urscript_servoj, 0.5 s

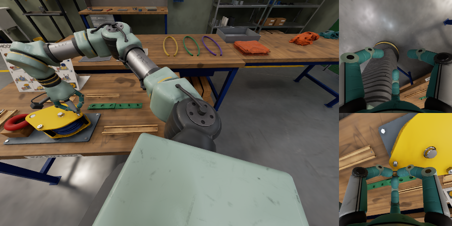R joints 105 41 -108 82 -109 101 -143, 565 -286 952, 0 0 -100, 87 -50 0, 12, tips 0 -15 132, 12 6 132, -12 5 132. L joints 130 68 -115 106 -115 122 -1, 414 410 1055, 0 0 -100, 100 9 0, 57, tips 0 36 138, 32 -18 138, -32 -18 138. Torso joints 323. Base. Head -73 50. Camera 48 -72 1353, 18 -61 -77, -96 -29 0
servoj([1.8310, 0.7217, -1.8790, 1.4387, -1.9088, 1.7610, -2.4875]) # right
rq_move(234) # right
set_thumb([0.000, -0.015, 0.132]) # right
set_index([0.012, 0.006, 0.132]) # right
set_middle([-0.012, 0.005, 0.132]) # right
servoj([2.2746, 1.1916, -2.0007, 1.8437, -2.0062, 2.1350, -0.0236]) # left
rq_move(153) # left
set_thumb([0.000, 0.036, 0.138]) # left
set_index([0.032, -0.018, 0.138]) # left
set_middle([-0.032, -0.018, 0.138]) # left
set_torso([0.323])
set_base([0.000, 0.000, 0.0000])
set_head([-1.2744, 0.8744])

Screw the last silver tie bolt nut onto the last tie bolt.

servoj([1.8223, 0.7009, -1.8762, 1.4499, -1.9037, 1.7488, -2.5233]) # right
rq_move(255) # right
set_thumb([0.000, -0.011, 0.129]) # right
set_index([0.007, 0.003, 0.129]) # right
set_middle([-0.007, 0.001, 0.129]) # right
set_base([0.000, 0.000, 0.0001])
set_head([-1.2729, 0.8740])
